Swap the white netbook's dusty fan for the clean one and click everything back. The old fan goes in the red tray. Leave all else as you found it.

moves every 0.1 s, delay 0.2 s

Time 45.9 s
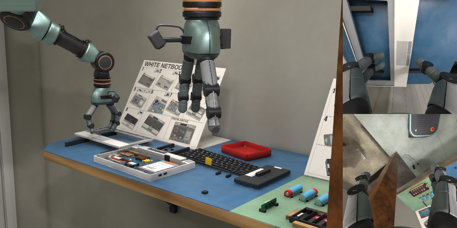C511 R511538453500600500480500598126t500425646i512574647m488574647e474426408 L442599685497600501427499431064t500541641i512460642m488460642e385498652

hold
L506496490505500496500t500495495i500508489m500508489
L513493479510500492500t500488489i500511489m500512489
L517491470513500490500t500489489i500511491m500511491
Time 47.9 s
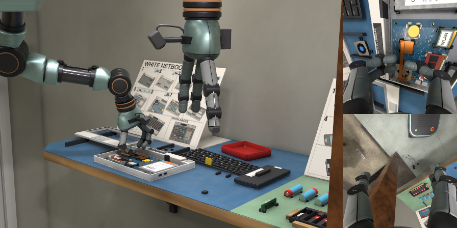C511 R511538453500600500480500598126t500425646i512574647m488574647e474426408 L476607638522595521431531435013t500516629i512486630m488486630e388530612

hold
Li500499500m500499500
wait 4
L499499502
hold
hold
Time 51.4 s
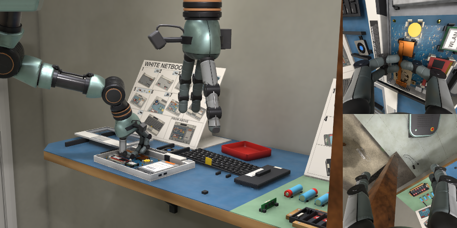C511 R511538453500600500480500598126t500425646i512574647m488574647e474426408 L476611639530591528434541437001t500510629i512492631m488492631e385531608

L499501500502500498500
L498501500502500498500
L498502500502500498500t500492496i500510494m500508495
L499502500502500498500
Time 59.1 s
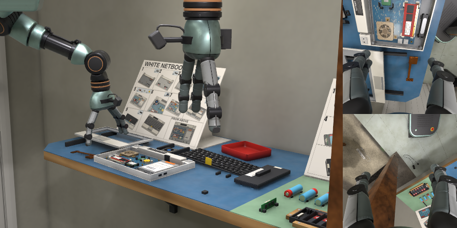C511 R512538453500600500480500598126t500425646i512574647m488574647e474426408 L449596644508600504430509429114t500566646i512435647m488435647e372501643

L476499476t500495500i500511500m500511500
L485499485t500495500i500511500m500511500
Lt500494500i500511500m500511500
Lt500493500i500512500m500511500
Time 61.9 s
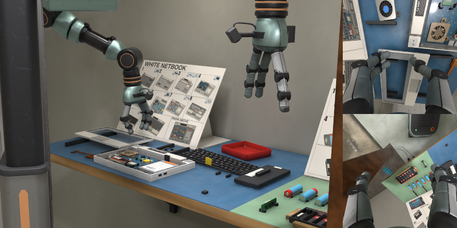C511 R546538491500600500480500598126t500425646i512574647m488574647e508426446 L474596671508600504430508429041t500530645i512471646m488471646e401498679

L498498497
L497497486503500498500
L494496474506500496500
L492495467507501497500
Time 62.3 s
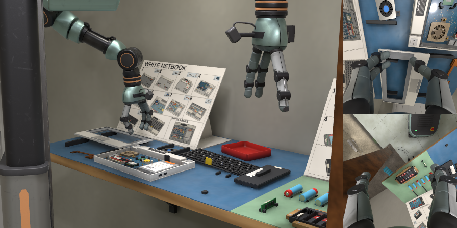C511 R546538491500600500480500598126t500425646i512574647m488574647e508426446 L473596670509600504430509430041t500530645i512471646m488471646e399499676

L491495464505501498500
L492499467501500502500
L494504473496500506500
L496508477493501507500
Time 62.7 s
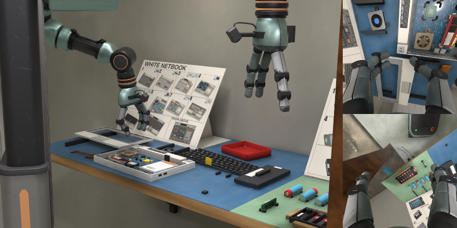C511 R546538491500600500480500598126t500425646i512574647m488574647e508426446 L471594656512599512430517431041t500530645i512471646m488471646e390509653

L496511478492501508500
L497513485493501506500
L498512492
L498507497499500501500
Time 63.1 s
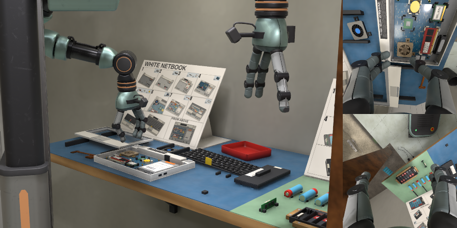C511 R546538491500600500480500598126t500425646i512574647m488574647e508426446 L469598645502600502428503431041t500530645i512471646m488471646e393516642

hold
L499500500
hold
hold
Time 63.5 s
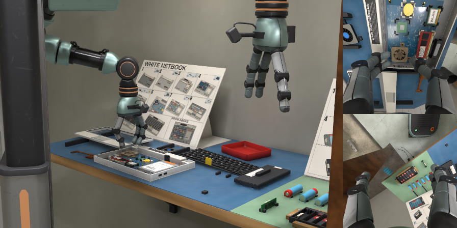C511 R546538490500600500480500598126t500425646i512574647m488574647e508426446 L469601644500600500428500431041t500530645i512471646m488471646e393517640

hold
L500506501
L500512501499500500500
L500514500
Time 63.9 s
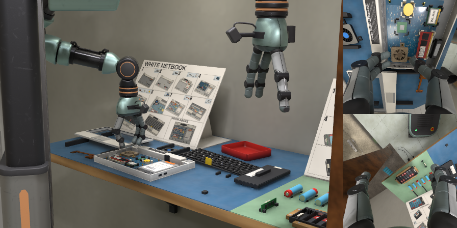C511 R546538491500600500480500598126t500425646i512574647m488574647e508426446 L469602644500600500428500431041t500530645i512471646m488471646e394518640

L499512500
L499506501
L499502501
hold
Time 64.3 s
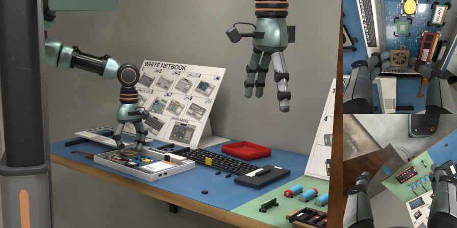C511 R546538490500600500480500598126t500425646i512574647m488574647e508426446 L469607644500600500428500431041t500530645i512471646m488471646e395519638

hold
Lt500495500i500504500m500504500
hold
Lt500495500i500504500m500504500
Lt500495500i500504500m500504500
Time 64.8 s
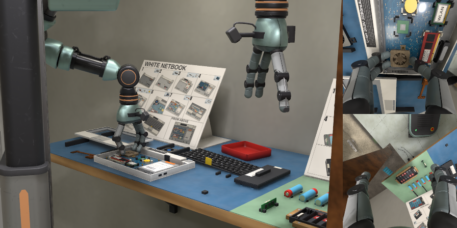C511 R546538490500600500480500598126t500425646i512574647m488574647e508426446 L469607644500600500428500431034t500526645i512474646m488474646e395519638

Lt500495500i500504500m500504500
Lt500495500i500504500m500504500
L499500500t500495500i500504500m500504500
Lt500495500i500499500m500504500
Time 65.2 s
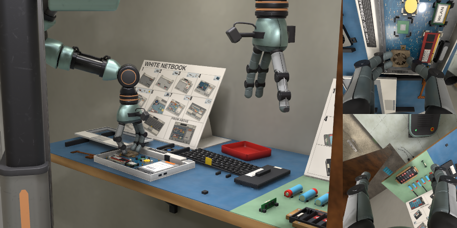C511 R546538490500600500480500598126t500425646i512574647m488574647e508426446 L469607644500600500428500431027t500521645i512477646m488477646e395519638

Lt500497499i500502500m500502500
Lt500491497i500507498m500507498
Lt500486494i500512497m500511497
Lt500484493i500513496m500513496
hold
L499499500
hold
L499498501
hold
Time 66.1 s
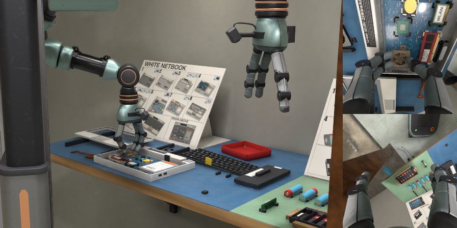C511 R546538490500600500480500598126t500425646i512574647m488574647e508426446 L469607644500600500428500431025t500520646i512478647m488478647e395519638

L499498500
L500492500
L501480500
L507473501501500497500
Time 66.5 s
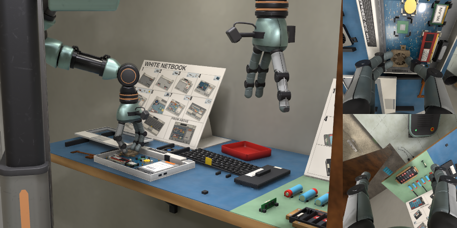C511 R546538490500600500480500598126t500425646i512574647m488574647e508426446 L469605644500600499428500431025t500520646i512478647m488478647e395519639

L516475502503501493500
L527481502504502490500
L538486502505502486500
L544489502506502483500
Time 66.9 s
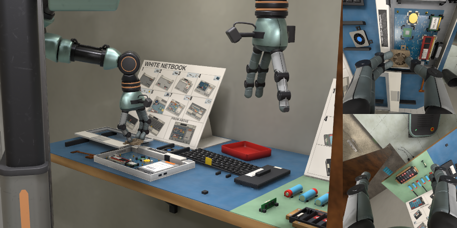C511 R546538491500600500480500598126t500425646i512574647m488574647e508426446 L476595645509600503427509432025t500520646i512478647m488478647e394518641

L546490502506503482500
L546490502506503483500
L546490503506503484500
L549492503505503487500
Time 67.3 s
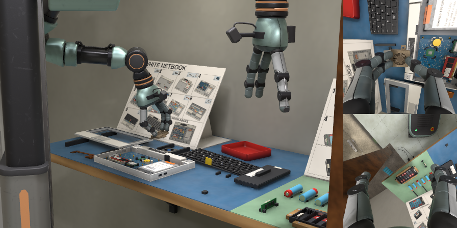C511 R546538490500600500480500598126t500425646i512574647m488574647e508426446 L497590646534593511430533437025t500520646i512478647m488478647e399523633

L550496503503503492500
L551499504501503499500
L552503504499503506500
L552506504497503511500
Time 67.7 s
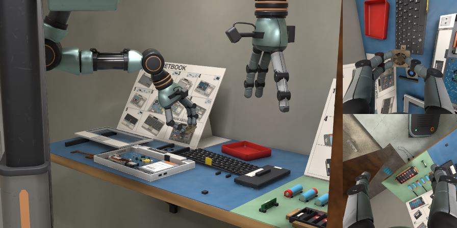C511 R546538490500600500480500598126t500425646i512574647m488574647e508426446 L519589648545588514431544442025t500520646i512478647m488478647e415532628

L551507503496503515500
L548508503496503517500
L547508503495502517500
L543507503496502516500
